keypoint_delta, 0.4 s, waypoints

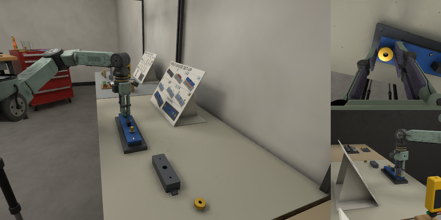R -202 343 844, 0 100 0, 60 0 -80, 34. Camera 1206, 1 37 93, 100 -2 0

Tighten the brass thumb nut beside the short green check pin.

R500500500478500462521500537
